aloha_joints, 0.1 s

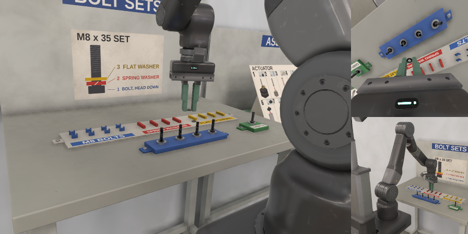R joints 4 33 98 0 48 20, 487 -94 944, 1 0 -100, 40 92 0, 15. Torso joints 476. Base. Camera -58 319 1116, 79 -54 -29, -55 -84 6
[0.064, 0.579, 1.716, -0.005, 0.839, 0.348, 0.14, 0.476, 0.000, 0.000, 0.000]

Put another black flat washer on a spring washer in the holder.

[-0.017, 0.527, 1.805, 0.002, 0.812, 0.483, 0.00, 0.476, 0.000, 0.000, 0.000]
